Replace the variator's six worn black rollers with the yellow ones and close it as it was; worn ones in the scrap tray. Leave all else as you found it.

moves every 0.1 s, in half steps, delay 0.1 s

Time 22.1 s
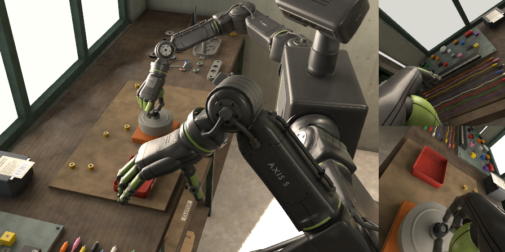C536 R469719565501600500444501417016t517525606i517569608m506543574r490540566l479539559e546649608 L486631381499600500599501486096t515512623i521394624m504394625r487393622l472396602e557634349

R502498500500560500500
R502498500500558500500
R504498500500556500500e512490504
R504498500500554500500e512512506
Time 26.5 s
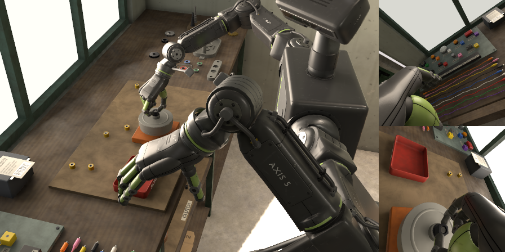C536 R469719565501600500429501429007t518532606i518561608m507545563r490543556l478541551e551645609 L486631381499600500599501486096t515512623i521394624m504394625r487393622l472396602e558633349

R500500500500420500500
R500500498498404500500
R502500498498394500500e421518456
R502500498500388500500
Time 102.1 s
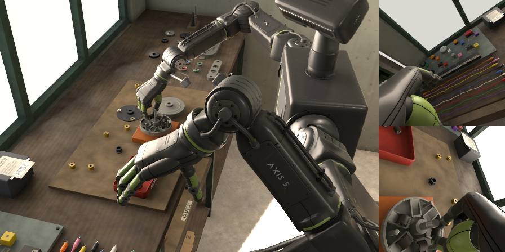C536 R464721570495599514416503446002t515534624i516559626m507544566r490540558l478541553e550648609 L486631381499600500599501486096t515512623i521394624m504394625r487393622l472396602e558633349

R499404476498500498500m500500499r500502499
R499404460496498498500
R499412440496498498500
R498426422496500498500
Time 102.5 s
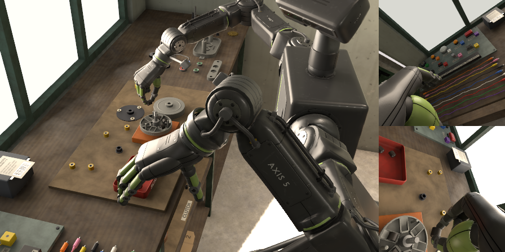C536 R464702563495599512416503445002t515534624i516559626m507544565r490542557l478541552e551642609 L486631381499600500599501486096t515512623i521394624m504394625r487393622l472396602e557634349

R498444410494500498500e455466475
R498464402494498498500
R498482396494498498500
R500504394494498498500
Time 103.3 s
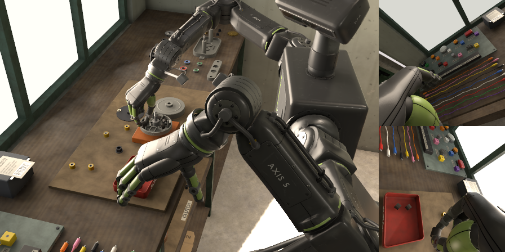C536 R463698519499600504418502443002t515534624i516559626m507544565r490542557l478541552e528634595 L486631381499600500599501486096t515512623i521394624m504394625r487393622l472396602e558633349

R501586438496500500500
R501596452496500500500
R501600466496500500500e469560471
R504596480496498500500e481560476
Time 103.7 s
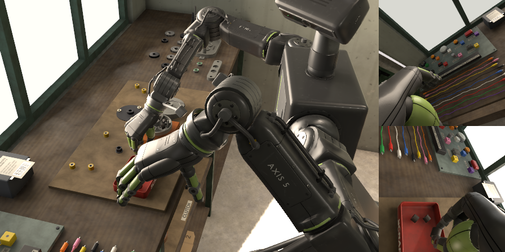C536 R463718506500600502418501443002t515534624i516559626m507544565r490542557l478541552e517645586 L486631381499600500599501486096t515512623i521394624m504394625r487393622l472396602e558633349

R504584490e490554484
R502560498
R502532500
R502512502t500504499i501496499
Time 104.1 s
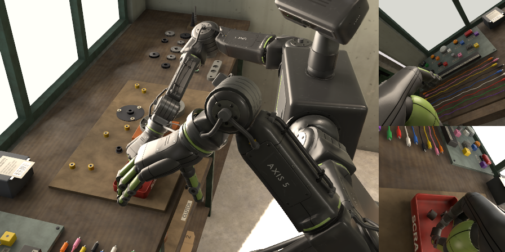C536 R463734504500600500418501442002t515534624i516559626m507544565r490542557l478541552e514656582 L486631381499600500599501486096t515512623i521394624m504394625r487393622l472396602e558633349

Rt500501500i500499500
Rt500498500i500502500
Rt500496500i499504500
Rt500495500i499506499m500500502r500500502l500500502
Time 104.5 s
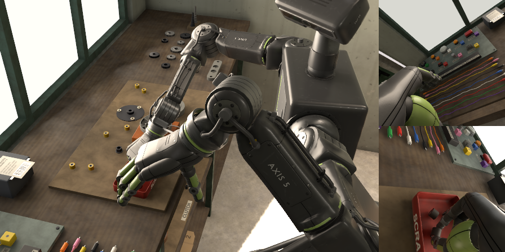C536 R463735504500600500418500442005t515532625i516560626m507544565r490542557l478541552e515657582 L486631381499600500599501486096t515512623i521394624m504394625r487393622l472396602e558633349

Rm500501504
Rt500499500i500502500m500500504r500498506l501499505
Rm499500504r500498505
Rt500501500i500498500r500499504l500499504
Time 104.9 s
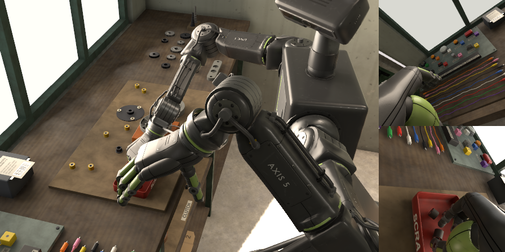C536 R463735504500600500418500442011t515529625i515565626m507545568r490541561l479540556e515657582 L486631381499600500599501486096t515512623i521394624m504394625r487393622l472396602e558633349

Rr500500502l500499502
Rm500500502r500500502l500500502
Rm500500502
Rm500500502r500500502
R502494500m500500502r500500501
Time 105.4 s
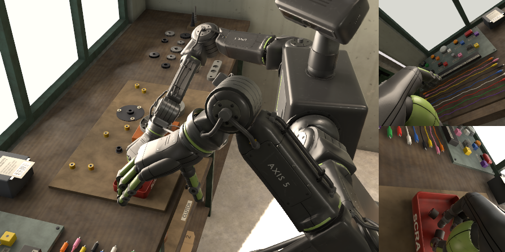C536 R463735504500600500418500442010t515529625i515564626m506544572r490540565l478539559e515657582 L486631381499600500599501486096t515512623i521394624m504394625r487393622l472396602e558633349

R502486502
R502464504500502500500
R502436510500506502500m500499501
R505410524500510502500t500501500e515448524
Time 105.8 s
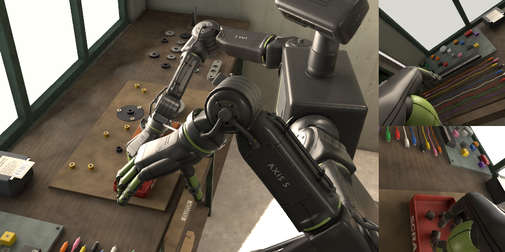C536 R463730504500600500418500443009t515529625i515564626m506544573r490540566l479540560e515655582 L486631381499600500599501486096t515512623i521394624m504394625r487393622l472396602e558633349

R507396544502516502500e529434535
R511396564502522502500e543438545
R516412584502524502500e557456553
R516428602502528504500e569466557
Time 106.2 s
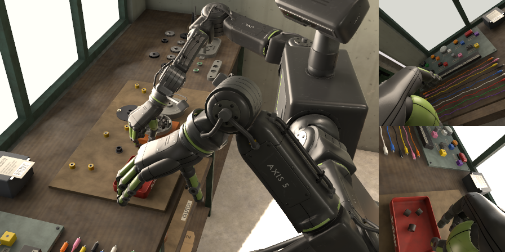C536 R465709515498600502411499455008t515530625i515564626m506543574r490540566l479540560e521643590 L486631381499600500599501486096t515512623i521394624m504394625r487393622l472396602e557634349

R516448616504530504500
R519470622504530502500
R519488624504530502500
R519510624506532502500
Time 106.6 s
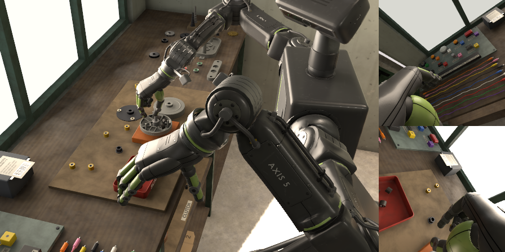C536 R468699541496600504403497476008t515530625i515564626m506543574r490540566l479540560e539639603 L486631381499600500599501486096t515512623i521394624m504394625r487393622l472396602e558633349

R518532618506532502500e567520531
R516554606506530502500e554522523
R512572584504526502500e536526515
R509574558504520502500e514524506
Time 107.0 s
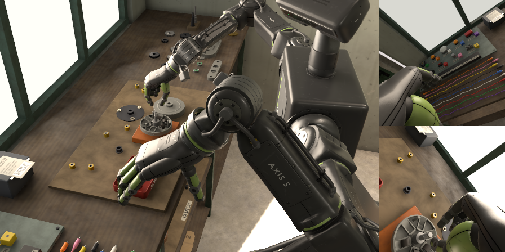C536 R471708565496600509400496499008t515530625i515564626m506543574r490540566l479540560e554643610 L486631381499600500599501486096t515512623i521394624m504394625r487393622l472396602e557634349

R505558534504514502500e504518504
R502534514
hold
R502500500500502500500
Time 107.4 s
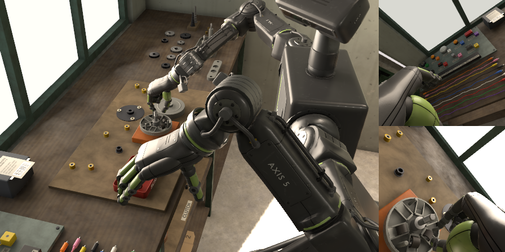C536 R472719572496599511400495507008t515530625i515564626m506543574r490540566l479540560e556648611 L486631381499600500599501486096t515512623i521394624m504394625r487393622l472396602e557633349

R502498500
hold
R500502500
R500510500
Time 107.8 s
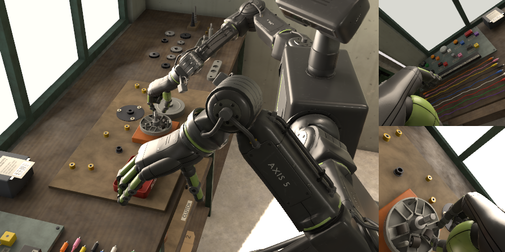C536 R472719571496599511400495508008t515530625i515564626m506543574r490540566l479540560e555648611 L486631381499600500599501486096t515512623i521394624m504394625r487393622l472396602e557633349

R500520500
R500526500
R500524500
R502516500
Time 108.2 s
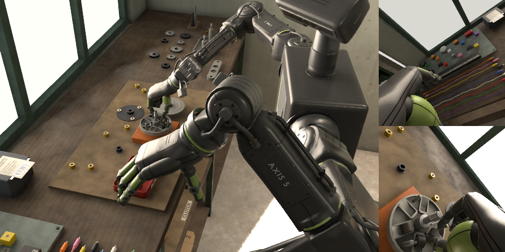C536 R472724571496599511400496508008t515530625i515564626m506543574r490540566l479540560e554649611 L486631381499600500599501486096t515512623i521394624m504394625r487393622l472396602e557633349

R502508502
R502502502
hold
hold
Rt500506500i501493500
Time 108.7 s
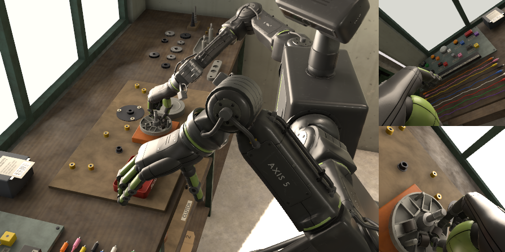C536 R472726571496599511400495508008t515530625i515564626m506543574r490540566l479540560e554650611 L486631381499600500599501486096t515512623i521394624m504394625r487393622l472396602e557633349

hold
Rt500506500i501493500
Rt500503499i501495499
Rt500507497i501491497m500500498r500500498l500500498
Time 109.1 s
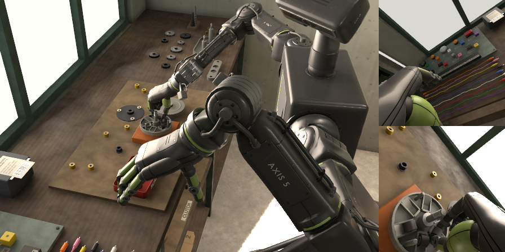C536 R472725571496599511400495508003t515534625i516560627m506543574r490540566l479540560e554650611 L486631381499600500599501486096t515512623i521394624m504394625r487393622l472396602e557633349

Rt500508497m500500497r500500497
Rm500500497l501500497
Rm500500497r500500497
Rt501508498m500500497r500500497l501501498
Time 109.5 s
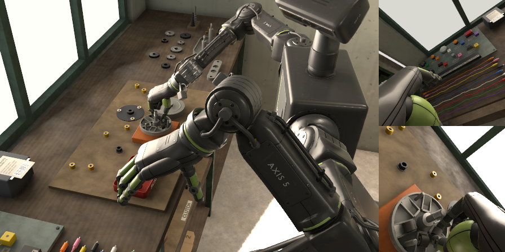C536 R472726571496599511400495508002t515534624i516559626m506543571r490540563l479540557e554650611 L486631381499600500599501486096t515512623i521394624m504394625r487393622l472396602e557633349

Rm500500497l500500498
Rm500500497r500500497l500500498
R502494500
R502488500m500500497r500501498l500501498
